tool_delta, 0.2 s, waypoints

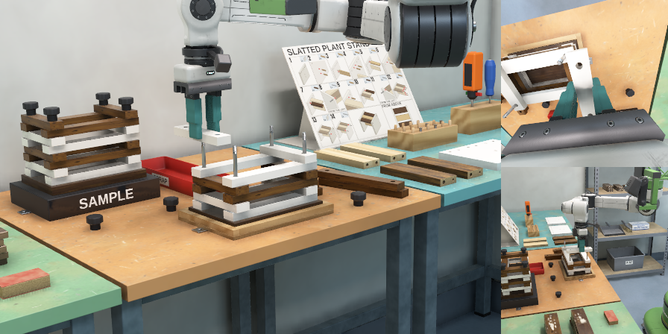R -93 289 1500, -1 100 0, -79 0 -62, 29. Base. Camera 1280, -1 23 97, 100 3 0

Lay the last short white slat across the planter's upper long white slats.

R503468492500500500471 B500500500
